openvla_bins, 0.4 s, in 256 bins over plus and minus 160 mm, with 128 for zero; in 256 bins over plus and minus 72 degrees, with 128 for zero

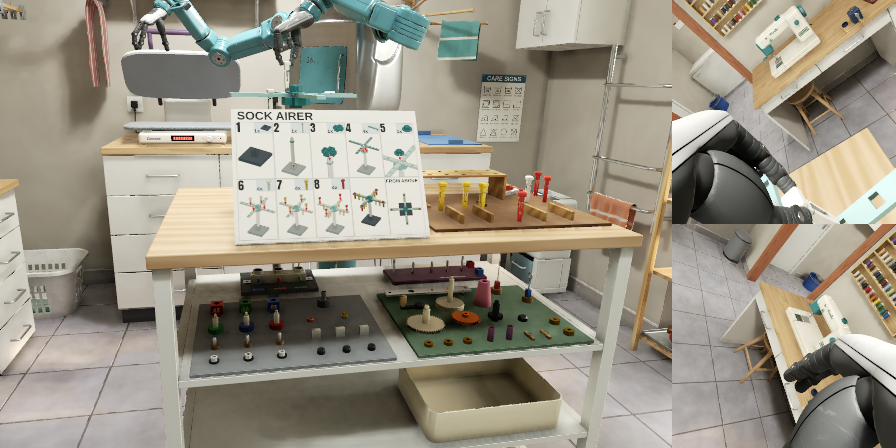R -655 -633 1824, -2 96 27, -59 21 -78, 96, tips 15 -12 123, 21 106 124, 4 106 125. L -142 -471 1471, -5 97 25, 91 -6 41, 6, tips 16 -33 124, 16 -63 126, 7 -45 62. Base. Camera 1208, 2 -96 -27

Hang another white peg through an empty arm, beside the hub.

128 128 128 128 128 128 255 128 128 128 128 128 128 128 128 128 129 133 133 127 129 129 0 128 128 128 128 128 128 128 128 128 128 128 128
